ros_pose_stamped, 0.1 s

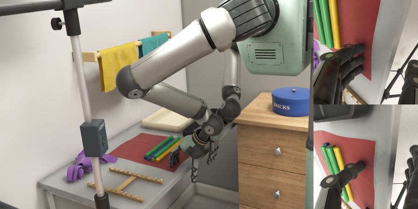R 395 -72 771, 65 1 -76, -76 0 -65, 72, tips 0 -9 143, 23 80 144, 0 80 144, -23 80 144. L 390 101 772, 65 1 -76, -76 -2 -65, 77, tips 0 86 140, 23 -10 147, 0 -10 147, -23 -10 147. Base. Camera -245 1092 1393, 55 -78 -31, -83 -55 -9
right_pose: {position: {x: 0.3952, y: -0.0721, z: 0.7710}, orientation: {x: -0.664, y: 0.663, z: -0.241, w: 0.248}}
right_gripper: {position: 0.0717}
right_thumb: {thumb_x: 0.0000, thumb_y: -0.0091, thumb_z: 0.1429}
right_index: {index_x: 0.0230, index_y: 0.0803, index_z: 0.1439}
right_middle: {middle_x: 0.0000, middle_y: 0.0803, middle_z: 0.1439}
right_ring: {ring_x: -0.0230, ring_y: 0.0803, ring_z: 0.1439}
left_pose: {position: {x: 0.3900, y: 0.1015, z: 0.7719}, orientation: {x: -0.670, y: 0.658, z: -0.244, w: 0.244}}
left_gripper: {position: 0.0775}
left_thumb: {thumb_x: 0.0000, thumb_y: 0.0856, thumb_z: 0.1402}
left_index: {index_x: 0.0230, index_y: -0.0099, index_z: 0.1465}
left_middle: {middle_x: 0.0000, middle_y: -0.0095, middle_z: 0.1466}
left_ring: {ring_x: -0.0230, ring_y: -0.0096, ring_z: 0.1469}
base: {forward: 0.0000, left: 0.0000, turn_left: 0.000}

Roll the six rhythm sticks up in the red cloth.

right_pose: {position: {x: 0.3951, y: -0.0717, z: 0.7694}, orientation: {x: -0.664, y: 0.663, z: -0.241, w: 0.248}}
right_gripper: {position: 0.0723}
right_thumb: {thumb_x: 0.0000, thumb_y: -0.0088, thumb_z: 0.1435}
right_index: {index_x: 0.0230, index_y: 0.0807, index_z: 0.1437}
right_middle: {middle_x: 0.0000, middle_y: 0.0807, middle_z: 0.1437}
right_ring: {ring_x: -0.0230, ring_y: 0.0807, ring_z: 0.1437}
left_pose: {position: {x: 0.3896, y: 0.1010, z: 0.7701}, orientation: {x: -0.670, y: 0.658, z: -0.244, w: 0.244}}
left_gripper: {position: 0.0777}
left_thumb: {thumb_x: 0.0000, thumb_y: 0.0866, thumb_z: 0.1402}
left_index: {index_x: 0.0230, index_y: -0.0095, index_z: 0.1464}
left_middle: {middle_x: 0.0000, middle_y: -0.0095, middle_z: 0.1465}
left_ring: {ring_x: -0.0230, ring_y: -0.0102, ring_z: 0.1469}
base: {forward: -0.0001, left: 0.0000, turn_left: 0.000}
